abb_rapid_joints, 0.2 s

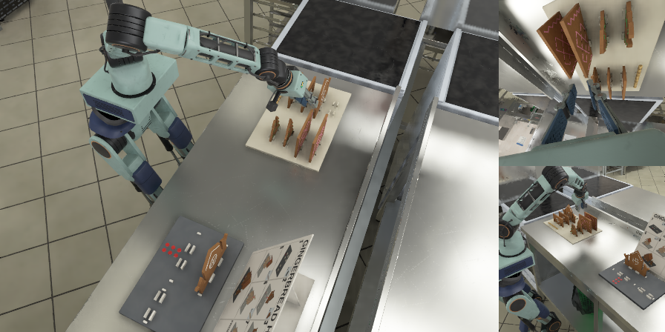R joints 45 46 65 106 -27 27 -67, 602 149 175, 34 49 -80, -93 9 -34, 28. Torso joints 384. Base. Camera 804 -742 1092, -24 52 -82, 91 42 0
MoveAbsJ [44.7,45.8,64.5,105.5,-26.6,27.0,-67.0], vmax, fine, tool0;
g_MoveTo 27.8;
Set_torso [384.0];
Set_base [0.0,0.0,0.0];

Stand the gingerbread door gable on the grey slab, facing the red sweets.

MoveAbsJ [38.2,51.2,64.2,97.5,-22.7,34.7,-67.6], vmax, fine, tool0;
Set_base [-0.2,-0.2,0.0];
